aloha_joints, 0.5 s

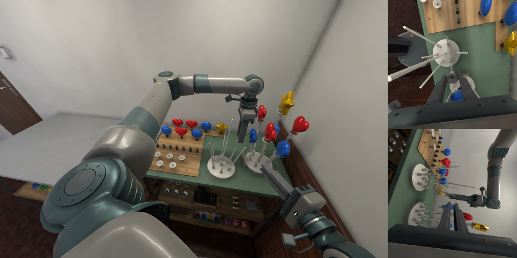R joints 11 2 -24 138 -141 67 -105, 499 86 239, 52 84 -12, 7 10 99, 9. L joints 96 44 -92 96 100 -90 -1, 619 252 209, -7 -7 -100, 80 60 -10, 37. Torso joints 699. Base. Head 46 38. Camera 115 63 646, 54 57 -62, 72 -69 0
[1.679, 0.773, -1.613, 1.679, 1.745, -1.577, -0.022, 0.29, 0.187, 0.037, -0.417, 2.410, -2.459, 1.164, -1.833, 0.07, 0.699, 0.000, 0.000, 0.000, 0.806, 0.663]

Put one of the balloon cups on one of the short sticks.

[1.645, 0.777, -1.627, 1.695, 1.721, -1.536, -0.010, 0.29, 0.181, 0.039, -0.416, 2.406, -2.455, 1.155, -1.841, 0.08, 0.702, 0.000, 0.000, 0.000, 0.803, 0.663]
